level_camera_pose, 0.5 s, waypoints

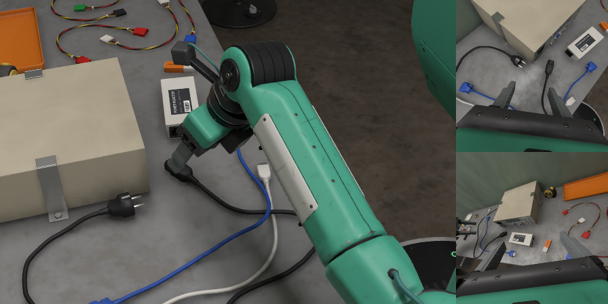R -73 594 1300, -59 58 -56, -50 29 82, 110. L -69 693 830, -42 85 31, 66 5 75, 66. Camera 1631, -2 64 77, 100 3 0
R482649575441558444450529582110 L483673458458585531566505575066

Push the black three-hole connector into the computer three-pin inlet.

L480690477473592530575500566056
